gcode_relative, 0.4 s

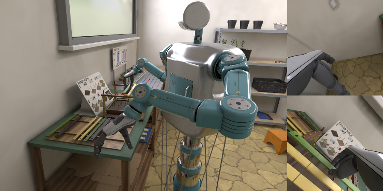R 149 -650 1018, 0 -3 -100, 84 -54 1, 13, tips 15 33 126, 22 60 126, 4 61 126. L 515 211 1052, 0 0 -100, -100 0 0, 96, tips 15 12 123, 21 -106 124, 4 -106 125. Base. Camera 677 797 1456, -39 -86 -32, -91 41 3

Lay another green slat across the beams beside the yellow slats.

T1 G91 G1 X0.1 Y-0.1 Z-12.2 A-0.6 B0.5 C-0.3 S0.0
